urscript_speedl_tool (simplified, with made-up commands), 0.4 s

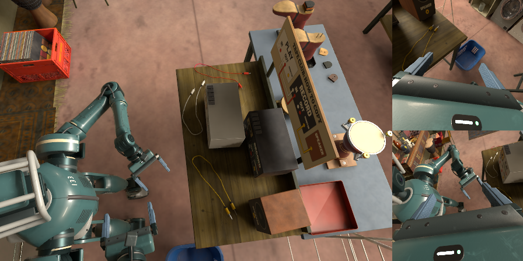R -190 685 0, -27 55 79, 96 10 27, 110. L -167 974 140, 54 60 -59, -74 0 -67, 110. Base. Camera 1215, 0 94 35, 100 0 0

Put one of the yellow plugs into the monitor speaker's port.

right: speedl(in_tool([0.000, 0.000, 0.000, 0.00, 0.00, 0.00]), a=5)
right: rq_move(0)
left: speedl(in_tool([0.000, 0.000, 0.000, 0.00, 0.00, 0.00]), a=5)
left: rq_move(0)
set_base([0.234, 0.000, -0.006])
